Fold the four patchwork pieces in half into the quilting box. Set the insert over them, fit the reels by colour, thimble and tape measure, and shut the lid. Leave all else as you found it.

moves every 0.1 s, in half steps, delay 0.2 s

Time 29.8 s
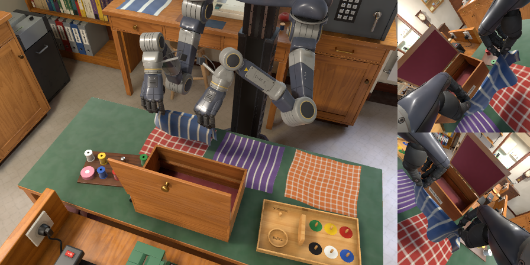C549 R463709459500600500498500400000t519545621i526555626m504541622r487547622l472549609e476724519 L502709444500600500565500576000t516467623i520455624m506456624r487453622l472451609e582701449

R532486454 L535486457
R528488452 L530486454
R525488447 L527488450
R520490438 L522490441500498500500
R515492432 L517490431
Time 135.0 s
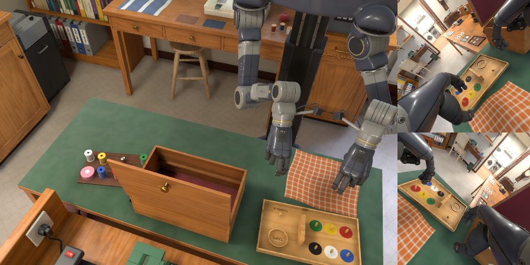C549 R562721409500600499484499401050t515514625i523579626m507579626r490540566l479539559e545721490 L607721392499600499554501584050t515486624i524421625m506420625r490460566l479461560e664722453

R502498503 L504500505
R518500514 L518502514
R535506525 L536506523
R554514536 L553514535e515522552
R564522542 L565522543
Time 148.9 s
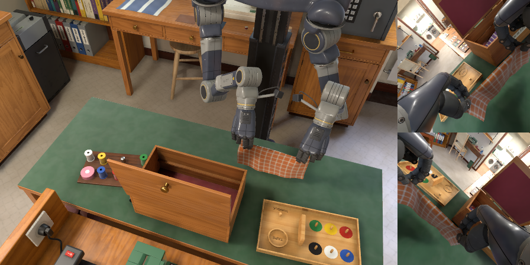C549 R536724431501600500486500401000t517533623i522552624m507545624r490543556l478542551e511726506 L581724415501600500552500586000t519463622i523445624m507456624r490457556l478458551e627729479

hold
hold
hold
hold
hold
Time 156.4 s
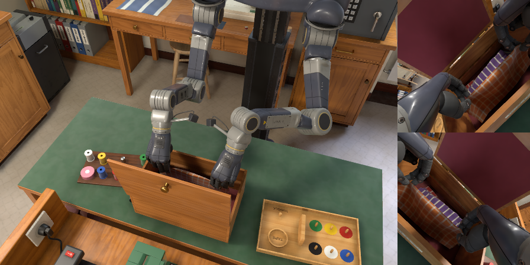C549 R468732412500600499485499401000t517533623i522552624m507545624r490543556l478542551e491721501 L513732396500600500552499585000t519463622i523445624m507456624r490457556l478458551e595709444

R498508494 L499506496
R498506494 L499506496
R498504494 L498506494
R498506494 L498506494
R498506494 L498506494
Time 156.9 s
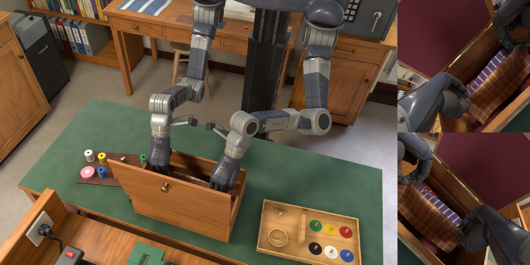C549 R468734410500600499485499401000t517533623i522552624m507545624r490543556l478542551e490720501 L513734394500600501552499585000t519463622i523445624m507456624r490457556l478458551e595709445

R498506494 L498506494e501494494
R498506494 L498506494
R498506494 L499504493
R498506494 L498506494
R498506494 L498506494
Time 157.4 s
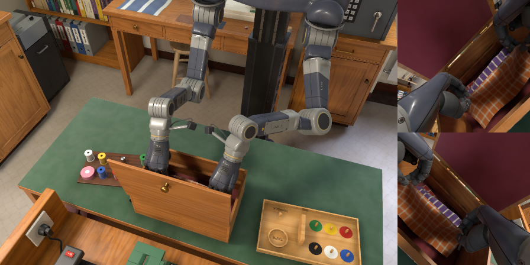C549 R467736408500600499485499401000t517533623i522552624m507545624r490543556l478542551e490720500 L512736392500600500552499585000t519463622i523445624m507456624r490457556l478458551e595708444

R498504494 L498506494
R498504494 L498506494
R498506494 L498506494
R498506494 L498506494
R498506494 L498506494
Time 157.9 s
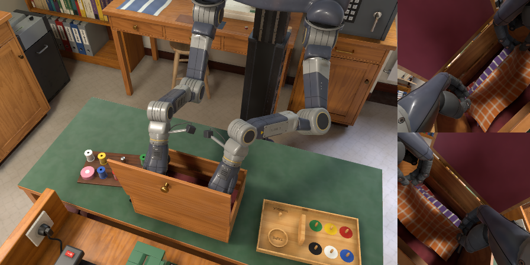C549 R466738406500600499485500401000t517533623i522552624m507545624r490543556l478542551e490719499 L511738390500600501552499585000t519463622i523445624m507456624r490457556l478458551e594708444

R498506494 L498506494
R499506496 L499506493
R499506496 L501506494
R498506494 L499506496
R498508494 L498508494
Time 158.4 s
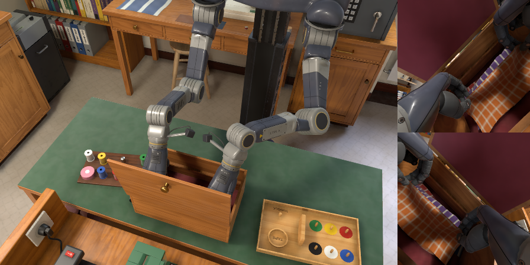C549 R465740404500600499485499401000t517533623i522552624m507545624r490543556l478542551e490718498 L510740388500600501552499585000t519463622i523445624m507456624r490457556l478458551e593708443

R496508495 L498508494
R498506497 L499506496
R499506496 L499506496
R498506494 L498506494
R498506494 L498506494
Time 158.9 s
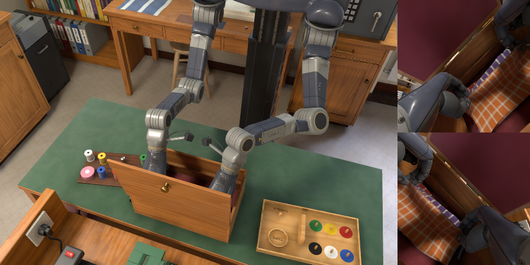C549 R464742402501600499485500401000t517533623i522552624m507545624r490543556l478542551e489717498 L510742386500600501552499585000t519463622i523445624m507456624r490457556l478458551e592707443

R499506496 L499506496
R499506496 L499506496
R499508496 L499506496
R498508494 L499508496
R498506494 L498508494
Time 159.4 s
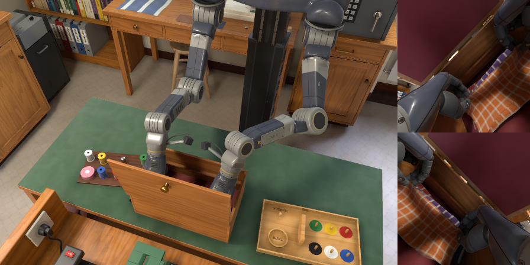C549 R464745400500600499485499401000t517533623i522552624m507545624r490543556l478542551e489716497 L509745384500600501552499585000t519463622i523445624m507456624r490457556l478458551e591707443

R498506497 L498506494
R499504498 L499504498
hold
hold
hold
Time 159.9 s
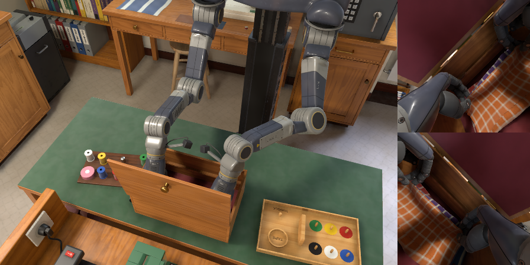C549 R463747398500600499485499401000t517533623i522552624m507545624r490543556l478542551e489716496 L508746382500600500552499585000t519463622i523445624m507456624r490457556l478458551e590707443

Ri500499500m498496498 Lm499503498l500500501
Rt499504499i501504500m499503499r500499503l501499502 Lt497499500i500497501m500496500r500501502l500500502
Rt498497501i501511501m500515501r500499504l501498505 Lt496507501i500491501m500484501r500501505l501502507
Rt498493501i501513501m500517500r500498508 Lt496511502i501489501m500482501r500502505l501502504
Rm500518501r500499505l500499504 Lt496511502m500481501r500502507l501502506
Ri500505501m500510501r500500502 Lt499506502i500496501m499490501
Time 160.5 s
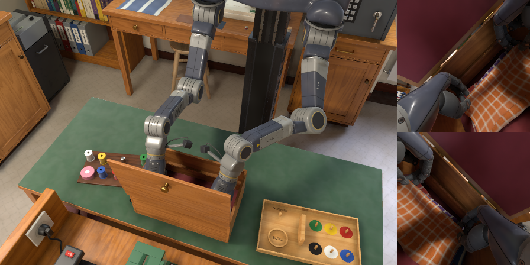C549 R463747398500600499485499401008t516534623i523559624m506553624r490542559l479540554e489716496 L508747382500600500552499585007t517465623i523440625m507447624r490458560l478460555e590707443

Rr500500502l500500502 Lt500502500r500501503
Rr500500502l500500502 Lr500500502
hold
Rr500500502
Rl501500501
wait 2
R501486502 L501486502
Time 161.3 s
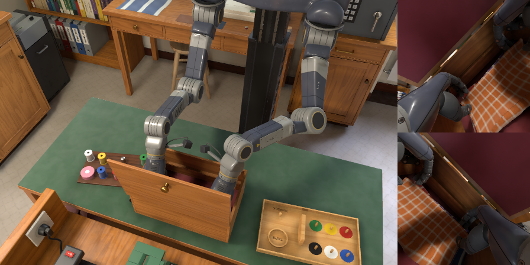C549 R463747399500600499485499401025t515527624i524567625m506567626r490541566l479539559e489716496 L508747382500600500552499585025t515473624i523433626m506434626r490460566l479461559e590707443

R501472502 L503474500
R501458502501500502500 L503458500498500501500
R502450503 L501448502
R504444505 L504444505
R503446508 L505446509e502478486
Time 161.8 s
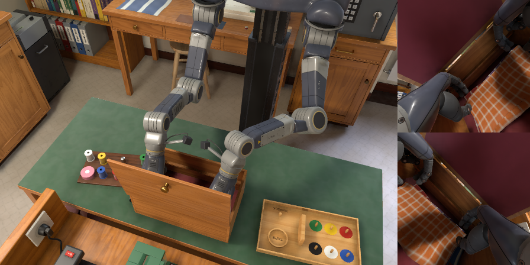C549 R463739399500600500485500401025t515527624i524567625m506567626r490541566l479539559e488714494 L508739382500600500552500585025t515473624i523433626m506434626r490460566l479461559e590705442

R504446512 L506446513
R506446518 L505446516
R507446522 L507448522
R509450524 L509448524
R509458521 L509458521
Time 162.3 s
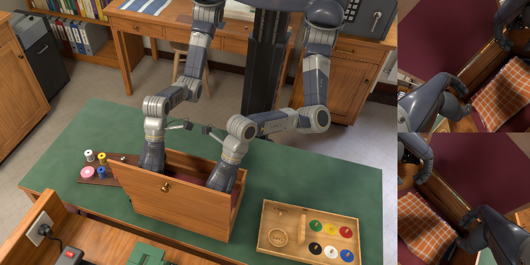C549 R464724402500600500485500401025t515527624i524567625m506567626r490541566l479539559e487711492 L510724385500600500552500585025t515473624i523433626m506434626r490460566l479461559e591701439

R506470518 L508472517
R503484510 L503484510
hold
hold
hold
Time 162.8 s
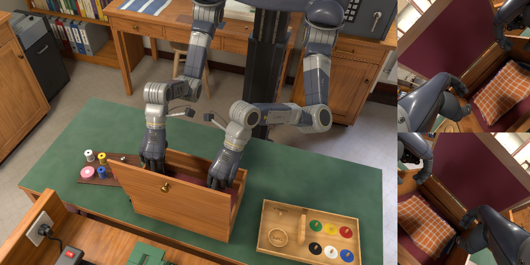C549 R466718405500600500485500401025t515527624i524567625m506567626r490541566l479539559e487711492 L511718389500600500552500585025t515473624i523433626m506434626r490460566l479461559e591699438

R495496509500498500500t500495501i500505500m500505500 L516496498499506498500t500504501i500495500m500495500
R488492517500496500500t500489501i500511500m500511500 L532492495498514497500t500511501i500489500m500489500
R480490526500492500500t500490500 L549488491495522497500
R472488532500490500500i500506500 L563486489493528495500t500507500e553502496
R469488535500490500500 L567488488495530494500
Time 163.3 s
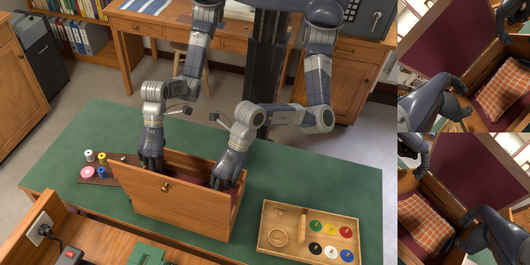C549 R463716408500600500488500401042t515519625i524576626m506576626r490541566l479539559e485711492 L517716387502600497560501580042t515481625i523424626m506425626r490460566l479461559e596700438

R469488535500490500500t500499500 L566492486495530494500
R469490532500490500500 L563494486494530492500
R471490531500490500500 L562494484492530493500
R470490529500490500500 L562496484493532495500
R470492529500490500500 L562498484495532494500
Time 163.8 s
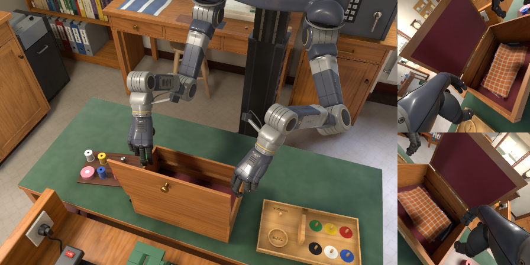C549 R455714416500600500497500400046t515516624i524577626m506578626r490541566l479539559e481711495 L533714383506599491579501562046t515484625i523423626m506423626r490460566l479461559e608701438

R471494528500490500500 L559498484494530492500
R470496526502490499500 L556498484494530492500
R469498525502490499500 L556500484493530495500
R470498524500490500500 L556504484492530496500e533496507
R472500522500490500500 L556512484490530497500e532498508
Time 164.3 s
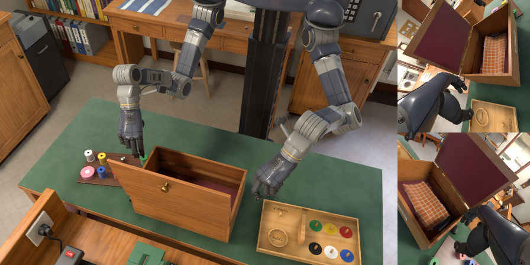C549 R447713423500600500506500400046t515516624i524577626m506578626r490541566l479539559e476710496 L549714378508598483593499536046t515484625i523423626m506423626r490460566l479461559e618701440

R472500522500490500500 L555518482490530497500
R469500522500490500500 L553526483490530497500
R471500521500490500500 L550532483490530497500
R471500521500490500500 L550536483490532497500
R472500520500490500500 L550540483490532497500
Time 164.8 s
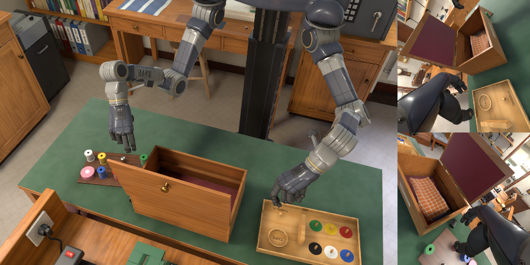C549 R438713429500600500517500401046t515516624i524577626m506578626r490541566l479539559e470708499 L565720372504596472600498506046t515484625i523423626m506423626r490460566l479461559e627702443

R472502520500490500500 L550546483490530497500
R474504518500490500500 L547546486490528497500
R477502513500492500500 L537538489493524498500
R485502510500494500500 L527526492494518499500
R492500506 L515512496
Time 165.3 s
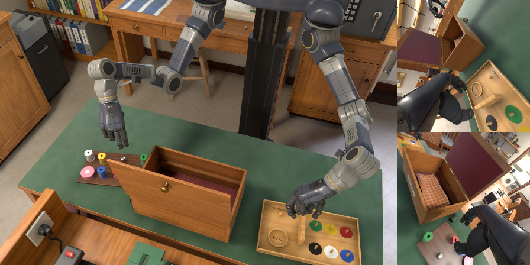C549 R430714433500600500526500403046t515516624i524577626m506578626r490541566l479539559e466705500 L577732367497593464598496479046t515484625i523423626m506423626r490460566l479461559e629703445

hold
L500498503
hold
L498500501500502500500
L498508501
L500518503
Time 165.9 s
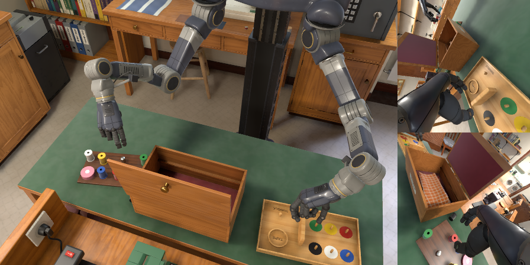C549 R429714433500600500527500404046t515516624i524577626m506578626r490541566l479539559e465705500 L579734366495593463597495475046t515484625i523423626m506423626r490460566l479461559e629703445

L500532503499500498500
L500540503
L498544504
L500544503
L500546503e497508502
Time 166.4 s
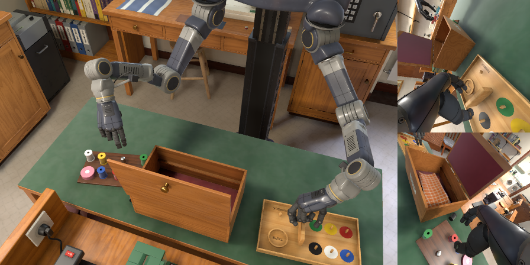C549 R429714433500600500527500404046t515516624i524577626m506578626r490541566l479539559e465705500 L579742366495593462597495475046t515484625i523423626m506423626r490460566l479461559e628705446

L500544503
L502534503
L500522503500502500500
L500512503
hold
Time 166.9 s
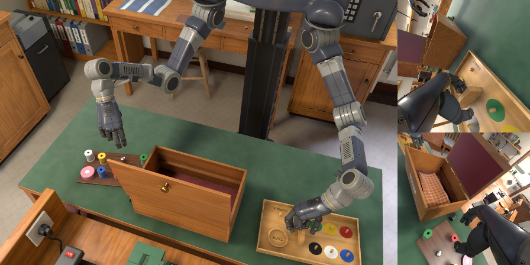C549 R429714433500600500527500404046t515516624i524577626m506578626r490541566l479539559e465705500 L579753366496593463597494475046t515484625i523423626m506423626r490460566l479461559e627708448

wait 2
Lt500494500i500506500m500506500
hold
Lt500494500i500506500m500506500
Lt500495500i500506500m500506500
Lt500495500i500506500m500506500
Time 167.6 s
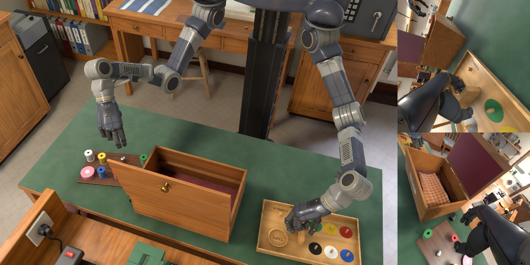C549 R429714433500600500527500404046t515516624i524577626m506578626r490541566l479539559e465705500 L578754366495593463596494474036t515479625i523428626m506428626r490460566l479461559e627709448

Lt500495500i500506500m500506500
Lt500495500i500506500m500506500
Lt500495500i500506500m500506500
Lt500495500i500506500m500506500
Lt500495500i500507500m500506500
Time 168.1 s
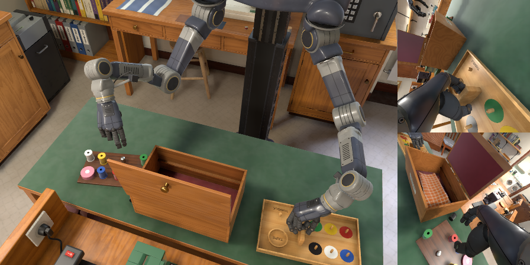C549 R429714433500600500527500404046t515516624i524577626m506578626r490541566l479539559e465705500 L578754366495593463596494474022t515473625i523436626m506436626r490460566l479461559e627709448

Lt500495499i500502499m500503499
Lt500494499m500500499
Lt501487496i499508497m500506497r500500499
Lt502476491i498515495m500513494r500500497l500500498
Lt504468485i496520493m499518491l501500497
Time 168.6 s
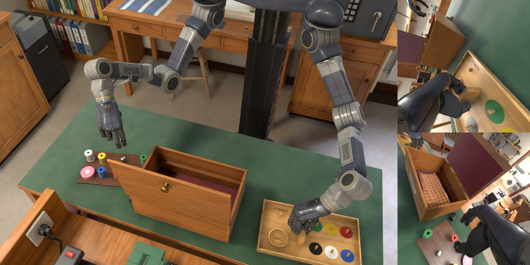C549 R429714433500600500527500404046t515516624i524577626m506578626r490541566l479539559e465705500 L578754366495593463596494474012t515467625i524440626m506441626r490460566l479461559e627709448

Lr500500497
Lt504468485r500500497l501499497
Li498518492m499516492
Lr500500497l500500498
Lr500499497l500500498
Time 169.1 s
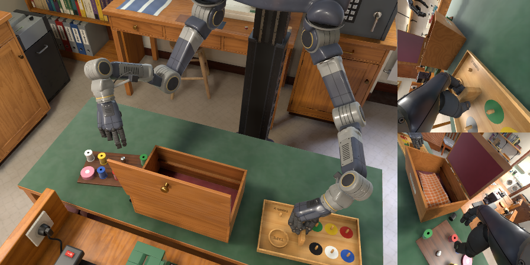C549 R429714433500600500527500404046t515516624i524577626m506578626r490541566l479539559e465705500 L578754367495593463596495474008t515466624i522442626m505443625r490460562l479460555e627709448

hold
Lt504467484m502515492r500499497l500499498
hold
hold
L500492503r500499499l500499499
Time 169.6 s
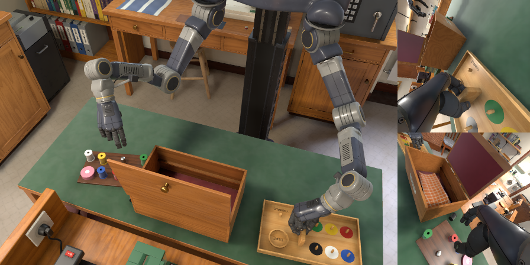C549 R429714433500600501527500404046t515516624i524577626m506578626r490541566l479539559e465705500 L578754366495593463596495474008t515466624i523443626m505443625r490459558l479460552e627709448

L500488503
L500480503
L500474503r500499499
L501472502
L502472503500498500500
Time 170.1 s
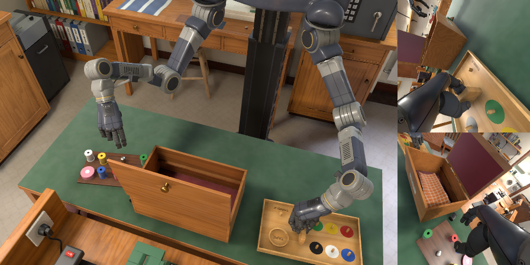C549 R429714433500600501527500404046t515516624i524577626m506578626r490541566l479539559e465705500 L578752367495593463596495474008t516466624i523443626m507443625r490458557l478459551e627708448

L501472504
L500474503
L501474502
L500474503
L500478503
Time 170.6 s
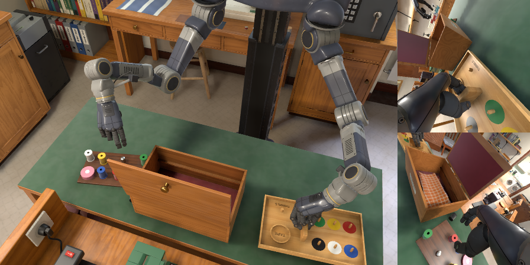C549 R429714433500600501527500404046t515516624i524577626m506578626r490541566l479539559e465705500 L578745367495593463597495475008t516466624i523443626m507443625r490457556l478459551e628707448

L500484503
hold
hold
hold
L500482503
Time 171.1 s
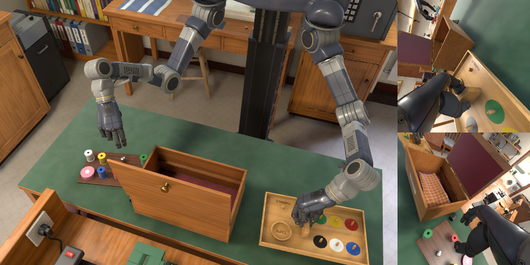C549 R429714433500600501527500404046t515516624i524577626m506578626r490541566l479539559e465705500 L578741367495593463597495475008t516466624i523443626m507443625r490457556l478459551e628706447

L500464503
L500444503
L497436505500502500500
L495434507e505468481
L492440506502504499500
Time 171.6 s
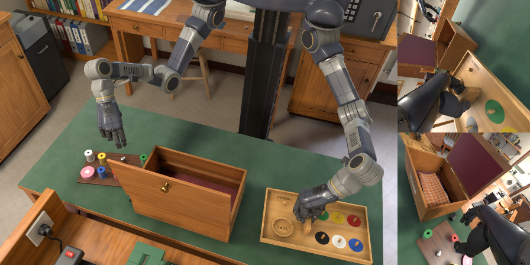C549 R429714433500600501527500404046t515516624i524577626m506578626r490541566l479539559e465705500 L578733367495593463597495475008t516466624i523443626m507443625r490457556l478459551e629704445

L488444507
R500500503 L479448512500502500500
L465452517500502500500
L453456522
L443464525499502498500
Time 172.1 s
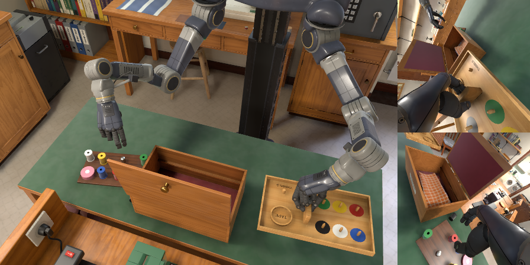C549 R429714433500600501527501404046t515516624i524577626m506578626r490541566l479539559e465705500 L573717369494593463596495472008t516466624i523443626m507443625r490457556l478459551e629696441

L441474526499504498500
L443484525
L446494525500502500500e481498492
L446498525e482500494
L446496525498502501500e477500493
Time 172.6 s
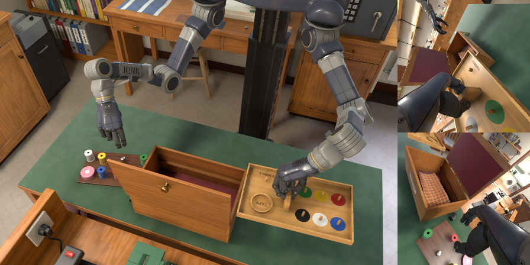C549 R429714433500600501527500404046t515516624i524577626m506578626r490541566l479539559e465705500 L559711374494593463595494470008t516466624i523443626m507443625r490457556l478459551e624695438

L444496526e474500493
L444498526500502500500
L443498525
L441496526500502500500
L441496526
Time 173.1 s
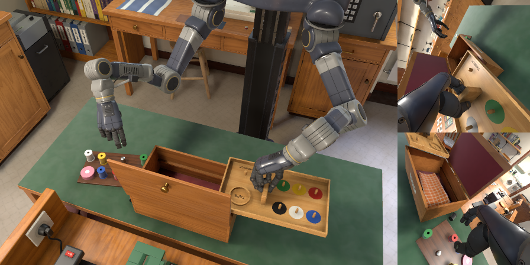C549 R429714434500600501527500404046t515516624i524577626m506578626r490541566l479539559e465705500 L543711381494593464595494468008t516466624i523443626m507443625r490457556l478459551e618696437

L441498526498502501500
L441498526
L441498526500502500500
L441496526500502500500e465488492
L441496526e465486492
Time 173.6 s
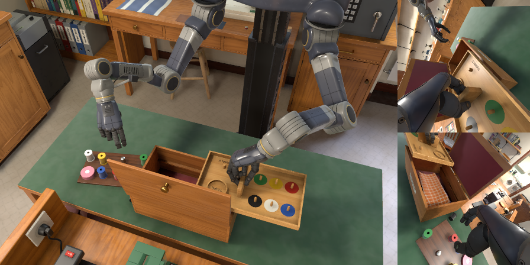C549 R429714434500600500527500404046t515516624i524577626m506578626r490541566l479539559e465705500 L527711387493593463594494467008t516466624i523443626m507443625r490457556l478459551e610696435

L441498526500502500500
L443498525
L442496523498502501500
L443498522
L443500522
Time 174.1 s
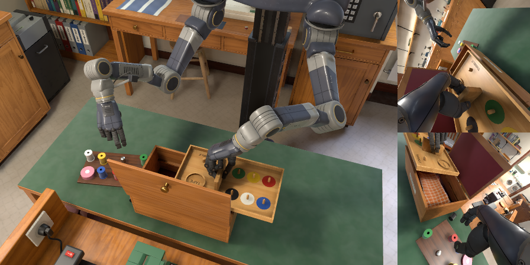C549 R429714434500600500527500404046t515516624i524577626m506578626r490541566l479539559e465705500 L509711393492593464594494465008t516466624i523443626m507443625r490457556l478459551e597692434

L444502519
L442504518
L442508518
L442510518t504467484m498514493
L446510515e452482507
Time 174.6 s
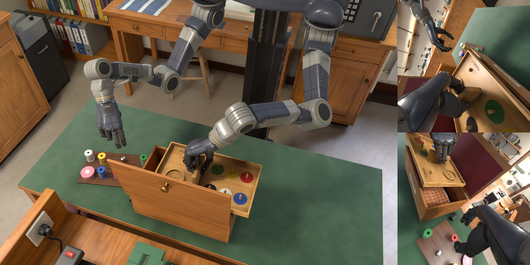C549 R429714434500600500527500404046t515516624i524577626m506578626r490541566l479539559e465705500 L494713398492593464594494465008t516466624i523443626m507443625r490457556l478459551e588690434

L455508510e461480505
L469504509
L487500506
hold
hold
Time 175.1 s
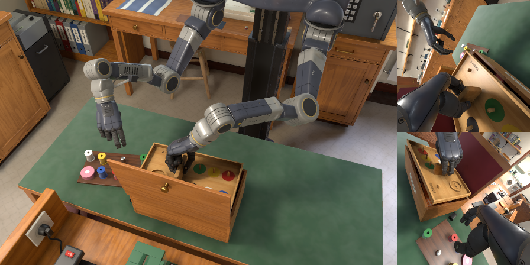C549 R429714434500600500527500404046t515516624i524577626m506578626r490541566l479539559e465705500 L481716400492593464594494465008t516466624i523442626m504443625r490457556l478459551e577687436

L502498503
hold
L502500503
L504502502502502499500t503467484m501513494
L506504501502504499500
